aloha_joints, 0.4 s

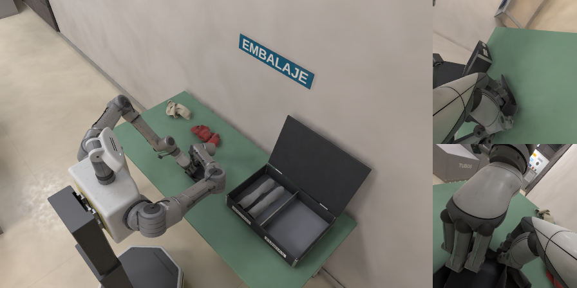R joints 74 12 -88 66 99 -36 -32, 635 159 34, 0 0 -100, 1 100 0, 0, tips 16 39 135, 25 53 135, 7 58 137, -11 51 132. L joints 69 56 -115 101 -13 -2 54, 568 147 29, 34 0 -94, 1 100 0, 33, tips 15 -26 134, 24 -75 135, 6 -76 135, -11 -76 131. Torso joints 794. Base. Camera -154 -811 1603, 47 47 -75, 72 -69 2
[1.206, 0.983, -2.005, 1.763, -0.223, -0.037, 0.938, 0.32, 0.015, -0.026, 0.134, 0.024, -0.075, 0.135, 0.006, -0.076, 0.135, -0.011, -0.076, 0.131, 1.291, 0.211, -1.541, 1.150, 1.734, -0.630, -0.557, 0.00, 0.016, 0.039, 0.135, 0.025, 0.053, 0.135, 0.007, 0.058, 0.137, -0.011, 0.051, 0.132, 0.794, 0.000, 0.000, 0.000]

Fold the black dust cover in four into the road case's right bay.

[1.204, 0.986, -2.003, 1.763, -0.225, -0.035, 0.936, 0.24, 0.015, -0.030, 0.134, 0.024, -0.070, 0.135, 0.006, -0.070, 0.135, -0.011, -0.072, 0.131, 1.291, 0.211, -1.542, 1.151, 1.733, -0.629, -0.556, 0.00, 0.018, 0.055, 0.130, 0.022, 0.044, 0.132, 0.006, 0.050, 0.133, -0.011, 0.051, 0.132, 0.794, 0.000, 0.000, 0.000]
